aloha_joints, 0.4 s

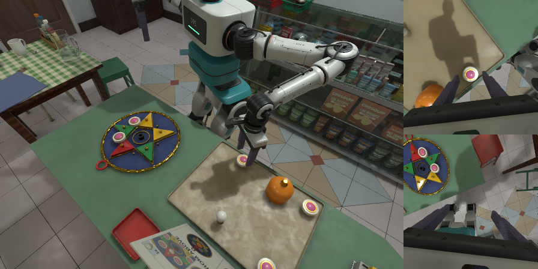R joints 121 39 -82 113 -56 104 -90, 332 -138 321, 0 0 -100, -17 -99 0, 128. L joints 75 122 -88 126 90 -77 -8, 200 511 70, 0 0 -100, -22 -98 0, 70. Torso joints 356. Base. Camera 568 815 731, -32 -55 -77, -87 49 1
[1.315, 2.126, -1.542, 2.203, 1.573, -1.341, -0.142, 0.55, 2.117, 0.677, -1.435, 1.967, -0.977, 1.818, -1.578, 1.00, 0.356, 0.000, 0.000, 0.000]

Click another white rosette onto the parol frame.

[1.310, 2.127, -1.549, 2.203, 1.564, -1.334, -0.141, 0.55, 2.117, 0.676, -1.435, 1.967, -0.977, 1.819, -1.578, 1.00, 0.356, 0.000, 0.000, 0.000]
